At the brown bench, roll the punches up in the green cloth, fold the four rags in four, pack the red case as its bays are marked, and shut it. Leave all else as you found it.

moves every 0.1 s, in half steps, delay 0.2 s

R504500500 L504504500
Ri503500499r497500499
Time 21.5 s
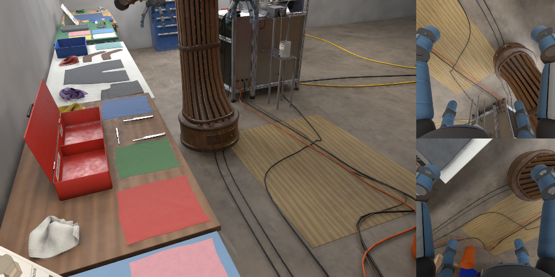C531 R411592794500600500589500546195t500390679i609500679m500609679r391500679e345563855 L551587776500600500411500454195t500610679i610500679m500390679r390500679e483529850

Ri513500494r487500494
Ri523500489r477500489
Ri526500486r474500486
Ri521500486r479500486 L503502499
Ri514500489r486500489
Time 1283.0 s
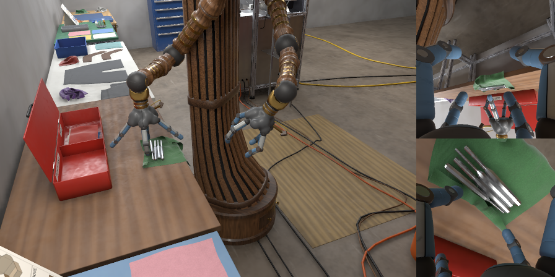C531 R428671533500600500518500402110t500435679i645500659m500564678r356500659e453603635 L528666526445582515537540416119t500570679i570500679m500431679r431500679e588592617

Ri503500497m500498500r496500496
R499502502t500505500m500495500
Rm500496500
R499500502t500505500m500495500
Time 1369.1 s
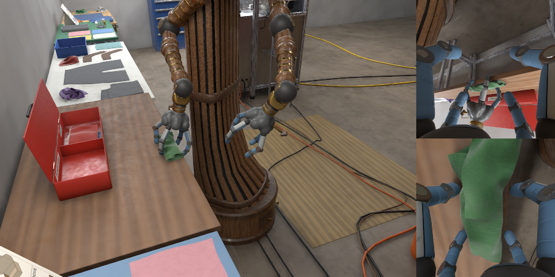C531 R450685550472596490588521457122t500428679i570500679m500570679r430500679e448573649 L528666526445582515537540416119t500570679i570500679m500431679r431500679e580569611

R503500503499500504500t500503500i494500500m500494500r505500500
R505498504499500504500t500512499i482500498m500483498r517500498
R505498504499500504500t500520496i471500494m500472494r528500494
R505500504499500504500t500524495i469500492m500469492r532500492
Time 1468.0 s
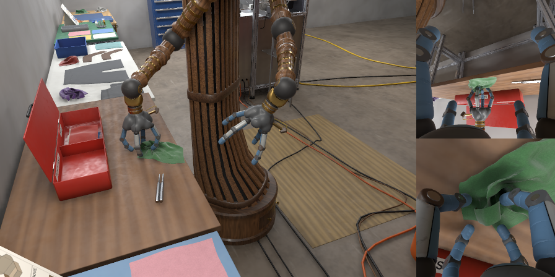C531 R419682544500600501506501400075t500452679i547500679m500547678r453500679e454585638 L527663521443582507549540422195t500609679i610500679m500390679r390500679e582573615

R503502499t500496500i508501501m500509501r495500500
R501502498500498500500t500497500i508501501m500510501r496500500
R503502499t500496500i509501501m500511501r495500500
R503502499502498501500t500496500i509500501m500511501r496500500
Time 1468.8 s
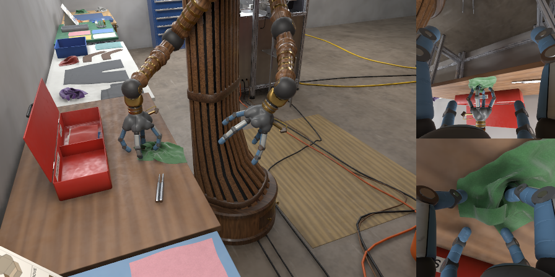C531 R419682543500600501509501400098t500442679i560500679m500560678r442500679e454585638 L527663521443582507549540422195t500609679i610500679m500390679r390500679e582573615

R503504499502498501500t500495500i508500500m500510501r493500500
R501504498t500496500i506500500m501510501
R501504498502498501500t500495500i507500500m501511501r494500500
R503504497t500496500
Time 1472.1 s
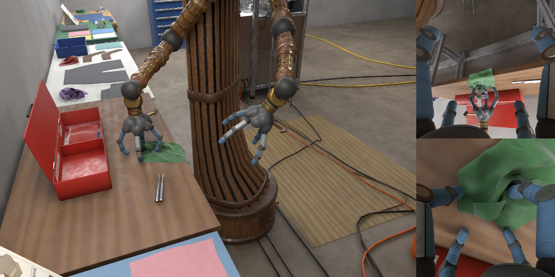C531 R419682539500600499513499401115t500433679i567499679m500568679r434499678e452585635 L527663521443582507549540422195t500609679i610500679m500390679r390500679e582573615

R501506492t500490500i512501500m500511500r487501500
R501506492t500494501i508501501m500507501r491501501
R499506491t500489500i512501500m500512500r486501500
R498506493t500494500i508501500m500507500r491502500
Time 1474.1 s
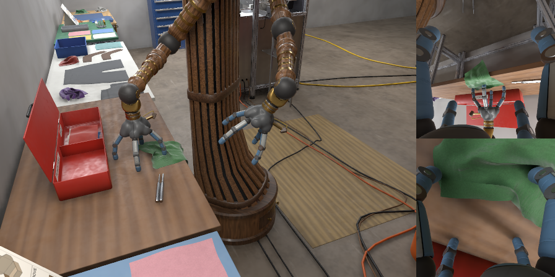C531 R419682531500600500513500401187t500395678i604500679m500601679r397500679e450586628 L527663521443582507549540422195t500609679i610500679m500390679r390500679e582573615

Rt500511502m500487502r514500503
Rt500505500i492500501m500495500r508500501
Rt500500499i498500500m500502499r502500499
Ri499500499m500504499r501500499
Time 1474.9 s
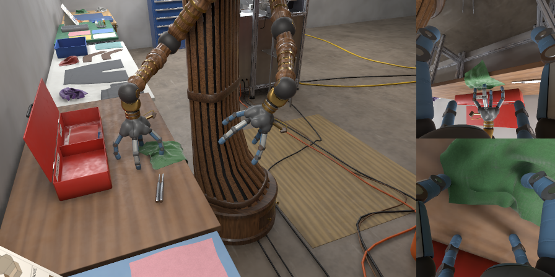C531 R419681531500600499513499401161t500409680i592500680m500590681r408500680e450586628 L527663521443582507549540422195t500609679i610500679m500390679r390500679e582573615

R500464504t500495499i504500499m500505499r495500499
R499464504500500500500t500490499i510500499m500511499r489500499
R499472502i510500499
Rt500494500
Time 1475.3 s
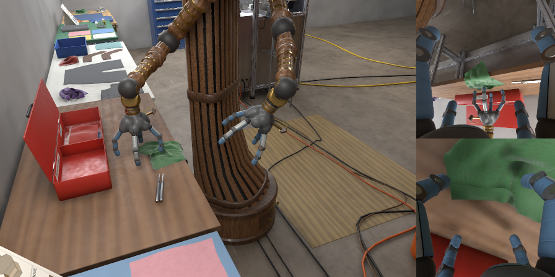C531 R419676531500600499513499401166t500407679i593500679m500593679r407500679e450585630 L527663521443582507549540422195t500609679i610500679m500390679r390500679e582573615

Rt500497500
R499498502
hold
R501494503
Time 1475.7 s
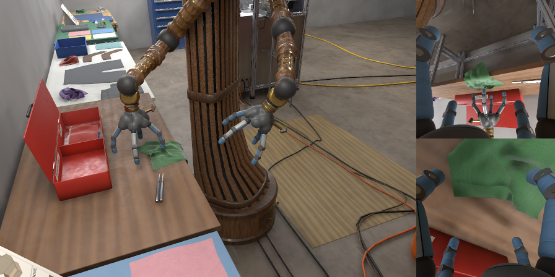C531 R419674531500600499513499401183t500398679i601500679m500601679r399500679e449584630 L527663521443582507549540422195t500609679i610500679m500390679r390500679e582573615

R503490503502498501500
R510488508503488499500
R519488511500474496500
R522486515498466493500
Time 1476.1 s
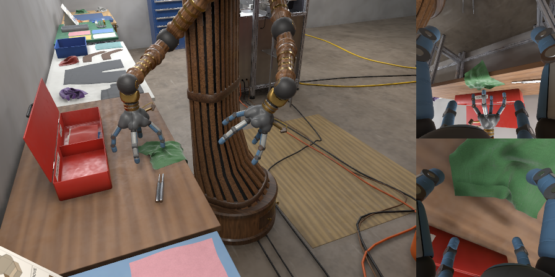C531 R419672531500600500514500401183t500398679i601500679m500601679r399500679e448584630 L527663521443582507549540422195t500609679i610500679m500390679r390500679e582573615

R524486515500464494500
R524488515500464494500
R525486514498464493500m500501500r499500500
R525486514498464493500
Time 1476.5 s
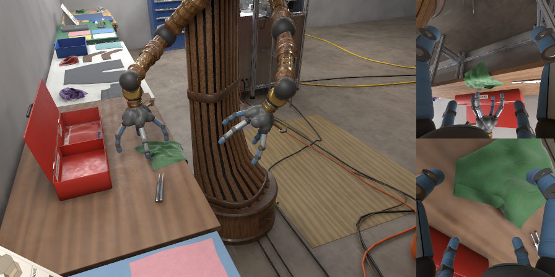C531 R425669534504600500539499408183t500398679i602500679m500601679r399500679e445579633 L527663521443582507548540422195t500609679i610500679m500390679r390500679e582573615

R525488514500464494500
R524488515500466494500e495492502
R524486515498466493500e511510504
R525486514498464493500e507506503
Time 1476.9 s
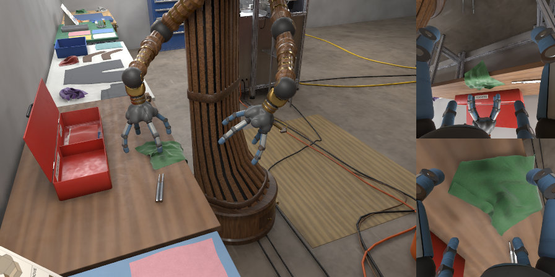C531 R430667537508600502563496422184t500398679i602500679m500602679r398500679e441574636 L527663521443582507549540422195t500609679i610500679m500390679r390500679e582573615

R524488515500464494500e503504499
R524488515500466494500e509510499
R525488514500466494500t500499500i501500500m500501500r499500500e503504499
R525486514500464494500e490490498
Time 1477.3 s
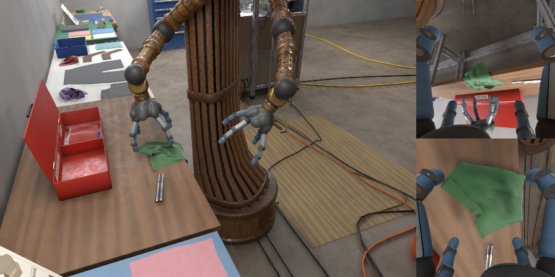C531 R435665539512599503579493439184t500398679i602500679m500602679r398500679e443575638 L527663521443582507548540422195t500609679i610500679m500390679r390500679e582573615

R525486514500466494500e494494498
R515492510500478496500e501504496
hold
R501498503
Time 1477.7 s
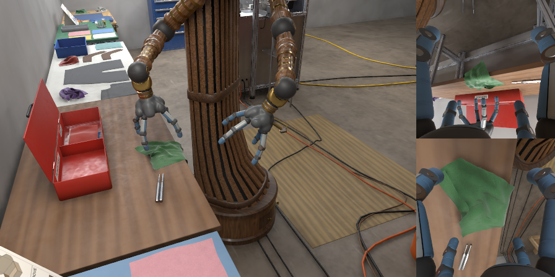C531 R441662542515599507593488464187t500397679i603500679m500603679r397500679e443574639 L526663521443582507548540422195t500609679i610500679m500390679r390500679e582573615

R501498503500500500500
R501500503i501500500
R505512504500496500500
R512528507500492500500
R515536510500490500500
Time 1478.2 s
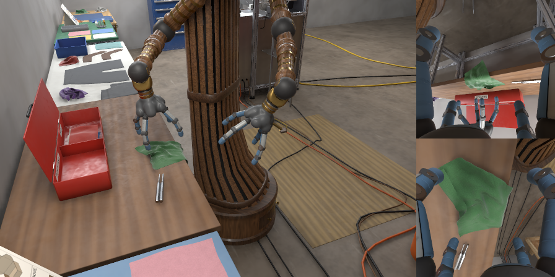C531 R441662542515599507593488466187t500397679i603500679m500603679r397500679e444575640 L527663521443582507549540422195t500609679i610500679m500390679r390500679e582573615

R515536510500490500500t500499500i501500500m500501500r499500500
R517536511500490500500
R515536510500490500500
R510528508500494500500
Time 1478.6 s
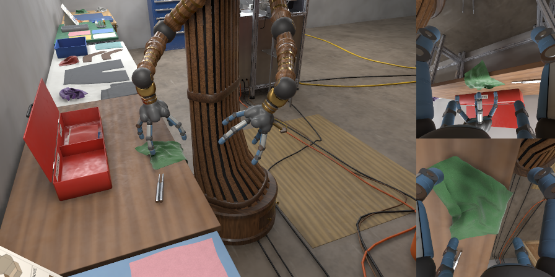C531 R444669544515598509595488472187t500396679i604500679m500603679r397500679e444576639 L527663521443582507549540422195t500609679i610500679m500390679r390500679e582573615

R505518504
R501514503
R499516502
R499516502
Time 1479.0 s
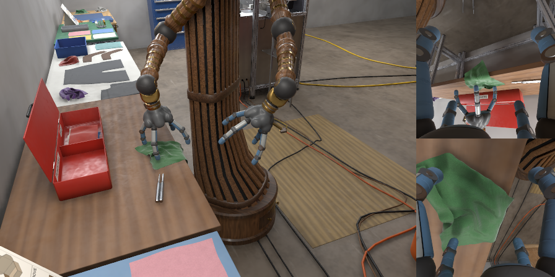C531 R446675545515598510597488477189t500396679i605500679m500604679r396500679e445577638 L527663521443582507549540422195t500609679i610500679m500390679r390500679e582573615

R501514503
R508508501500504500500
R519504501500508500500
R525504501500510500500
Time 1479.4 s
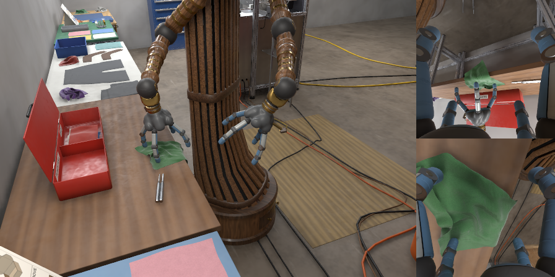C531 R446679545515598509596488477189t500396679i605500679m500604679r396500679e446578638 L527663521443582507549540422195t500609679i610500679m500390679r390500679e582573615

R528502500503510499500
R527502502503510497500t500502501
R527502502501510496500t500502501
R529502502501510498500r502501501
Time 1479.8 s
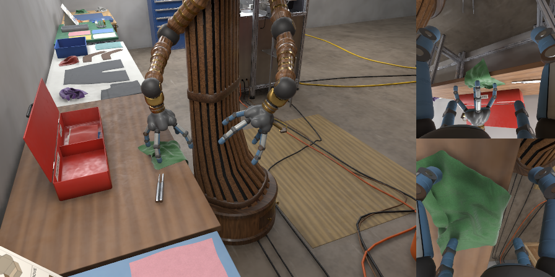C531 R450679545514599507595489470190t500395678i605500679m500604679r395499678e449580639 L527663521443582507548540422195t500609679i610500679m500390679r390500679e582573615

R529502502501510498500r502501501
R527502502501508496500t500503501r503501501
R527502502501510496500t500503501
R526502499501512496500t500504501r503501501
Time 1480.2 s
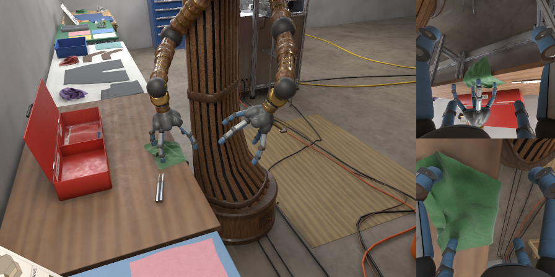C531 R456679544514599506592489463190t500394679i605500679m500604679r394500678e452582641 L527663521443582507549540422195t500609679i610500679m500390679r390500679e582573615

R522502498501512496500e505506493
R522502498501510496500e501504492
R522502498501512496500r503501502e507508494
R523502496501512496500t500502501r504501502e507510494
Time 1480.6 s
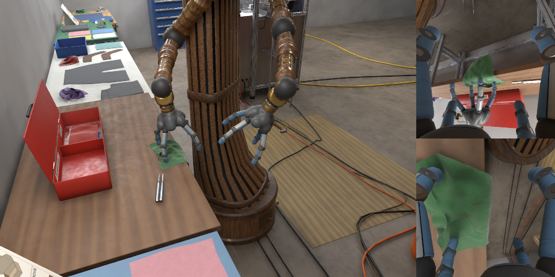C531 R461679544515599505589489456189t500396679i605500679m500604679r395500678e454584641 L527663521443582507548540422195t500609679i610500679m500390679r390500679e582573615

R523502496501512496500e498504493
R522502498501512496500e492498493
R520502497501512496500e490498492
R520502497501510496500t500501500e498504493
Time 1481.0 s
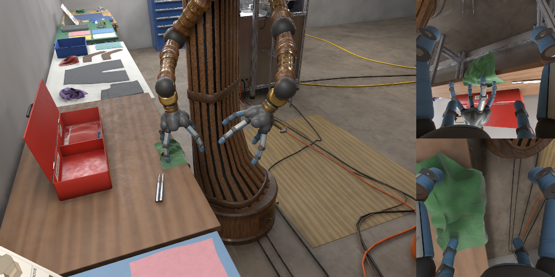C531 R465679542515599504584489448188t500397679i605500679m500604679r395500679e455584641 L527663521443582507549540422195t500609679i610500679m500390679r390500679e582573615

R522504498501510496500e508510495
R522504498501512496500e507508494
R522502498501512496500e498502493
R516502497501508496500r504500500e495500492
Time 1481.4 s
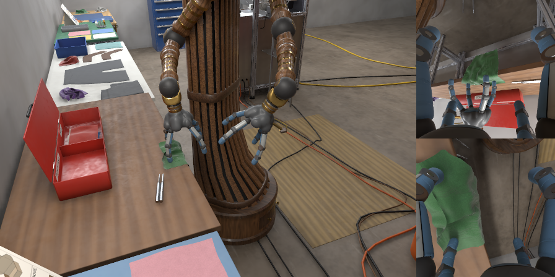C531 R469679541515599502580489441188t500396679i605500679m500604679r395500679e455585641 L527663521443582507549540422195t500609679i610500679m500390679r390500679e582573615

Rt500501500
R503502503r504500500
Rt500501500
Rr503500501
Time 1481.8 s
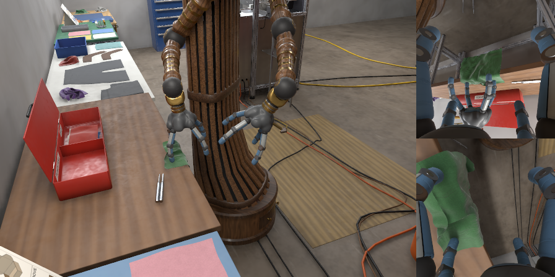C531 R472679540516599501576489436188t500396679i605500679m500604679r397500679e455584640 L527663521443582507548540422195t500609679i610500679m500390679r390500679e582573615

hold
Rr502500501
hold
Rt500500501r502499501
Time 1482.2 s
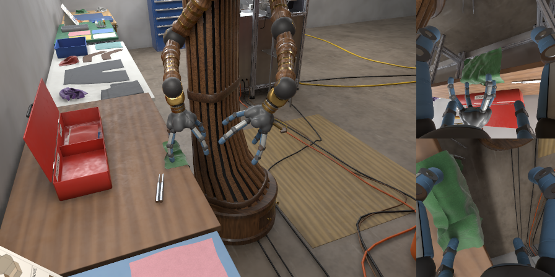C531 R472679540516599501576489436188t500396679i605500679m500604679r397500679e455584640 L527663521443582507549540422195t500609679i610500679m500390679r390500679e582573615

hold
Rr501499501
hold
Rr501500501
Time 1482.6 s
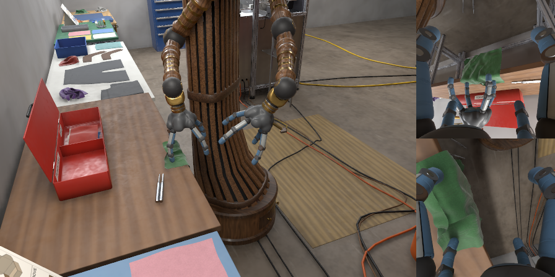C531 R472679540516599502576489436188t500396679i605500679m500604679r397500679e455584640 L527663521443582507549540422195t500609679i610500679m500390679r390500679e582573615

hold
hold
Rt500500499
hold
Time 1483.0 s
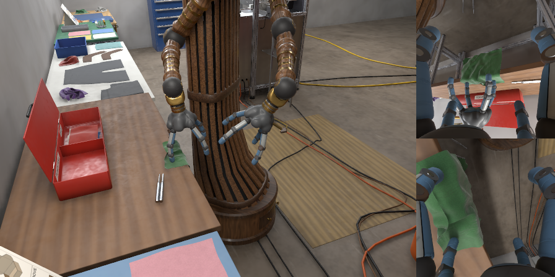C531 R472679540516599501576489436188t500396679i605500679m500604679r397500679e455584640 L527663521443582507549540422195t500609679i610500679m500390679r390500679e582573615

Rr501500500
Rr500499500
Rr499500500
hold
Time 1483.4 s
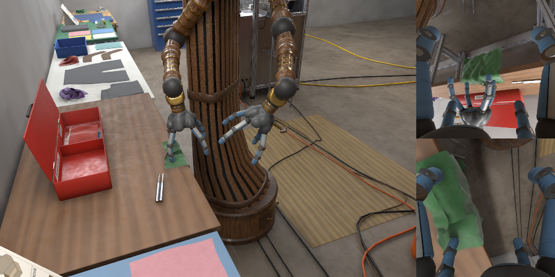C531 R472679540516599501576488436189t500396679i605500679m500604679r397500679e455584641 L527663521443582507548540422195t500609679i610500679m500390679r390500679e582573615

hold
hold
hold
hold
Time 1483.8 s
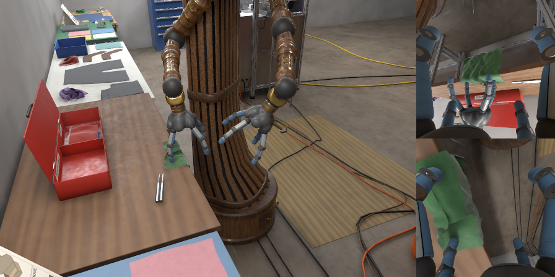C531 R472679540516599501576488436189t500396678i605500679m500604679r396500679e455584641 L527663521443582507549540422195t500609679i610500679m500390679r390500679e582573615

Rr500500499
Rt500500501
hold
hold
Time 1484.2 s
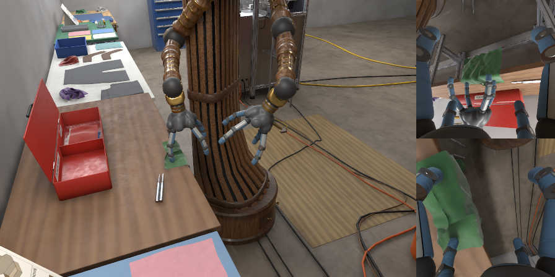C531 R472679540516599501576488436189t500396678i605500679m500604679r396500679e455584641 L527663521443582507549540422195t500609679i610500679m500390679r390500679e582573615

hold
R492502504499498497500
R482502504499496497500r500500501
R475502504500496496500
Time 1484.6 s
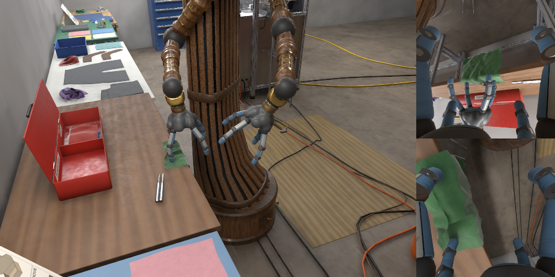C531 R472679540516599502576489436189t500396679i605500679m500604679r396500678e455584640 L527663521443582507549540422195t500609679i610500679m500390679r390500679e582573615

R475502504500496496500
R474504505501496498500
R474504505501494498500t500499499r500498500
R473504505r499497500
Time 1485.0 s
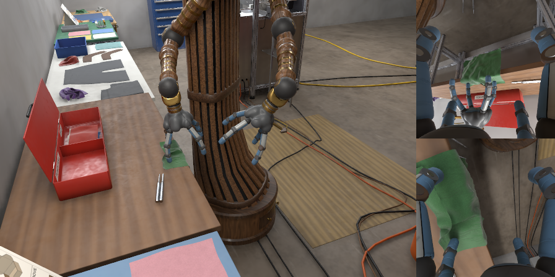C531 R468679540516599502578488438188t500396679i605500679m500604679r396501679e453583640 L527663521443582507549540422195t500609679i610500679m500390679r390500679e582573615

R473504505501496498500
R474502505501496498500r499496500
R477502504501496496500
R475502504501496496500
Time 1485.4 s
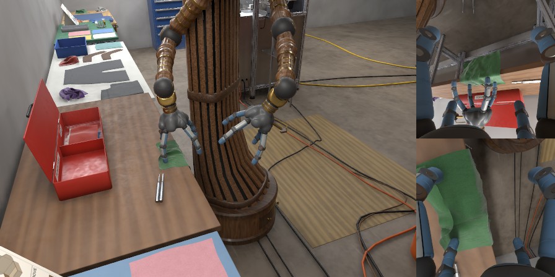C531 R462679541516599502580489441189t500396679i605500679m500604679r396502679e451581640 L527663521443582507549540422195t500609679i610500679m500390679r390500679e582573615

R473502503501496498500
R473502503501496498500
R475502504501496498500
R475502504501496498500r501498499
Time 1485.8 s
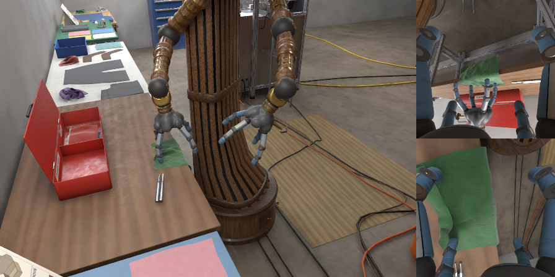C531 R457679541516599503582488444189t500395678i605500679m500604679r395500679e449580639 L527663521443582507549540422195t500609679i610500679m500390679r390500679e582573615

R473502503501496498500m500501500
R474502501501496496500t500499501r500499500
R478502502501494498500
R486502503501496498500
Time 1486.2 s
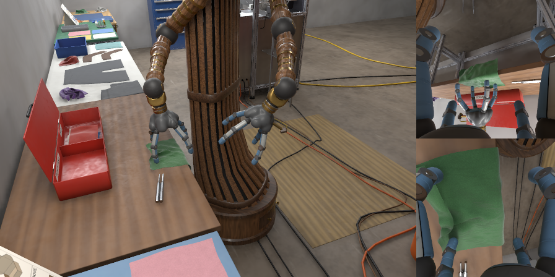C531 R452679541516599503584489447189t500396678i605500679m500604679r396499678e446578638 L527663521443582507549540422195t500609679i610500679m500390679r390500679e582573615

Rr500500501
hold
R499504504
Rt500500499r500501500
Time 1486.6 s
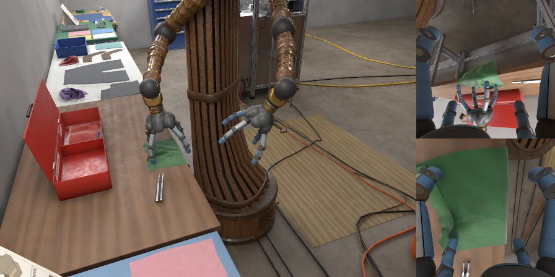C531 R449679541516599504585489449191t500395679i605500679m500605679r395499679e445577637 L527663521443582507549540422195t500609679i610500679m500390679r390500679e582573615

hold
Rt500500499
hold
hold
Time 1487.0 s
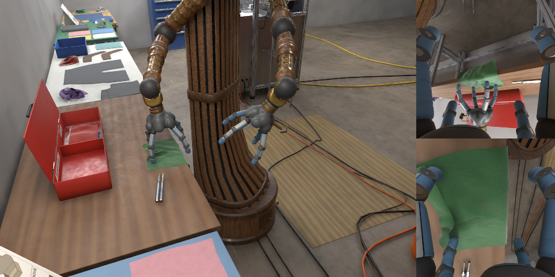C531 R449679541515599504585489449191t500395679i605500679m500605679r395500679e445577637 L527663521443582507549540422195t500609679i610500679m500390679r390500679e582573615

hold
hold
hold
hold
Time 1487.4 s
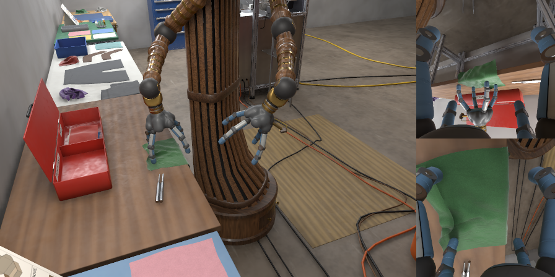C531 R449679541516599504585488449190t500395678i605500679m500605679r396500679e445577637 L527663521443582507548540422195t500609679i610500679m500390679r390500679e582573615

Rt500501500r499500499
R499502502t500501501
R494502500
R486502497
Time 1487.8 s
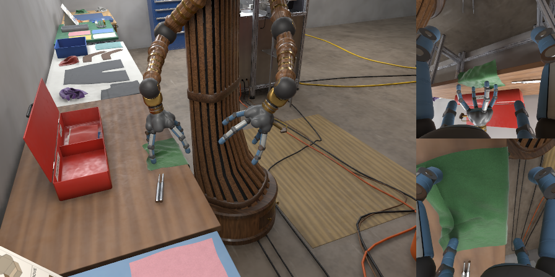C531 R449679541516599504585488449190t500395678i605500679m500605679r395500679e445577637 L527663521443582507549540422195t500609679i610500679m500390679r390500679e582573615

R482502496501502498500
R482502497r500499500
R484502498t500499500
R484502498500502496500r500498501
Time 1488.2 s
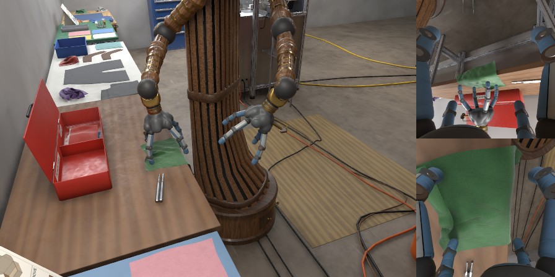C531 R447679540515599504585489448189t500396679i605500679m500605679r395501678e444577636 L527663521443582507549540422195t500609679i610500679m500390679r390500679e582573615

R482502497
R482502497t500499500
R482504497t500499500
R482504496501502498500
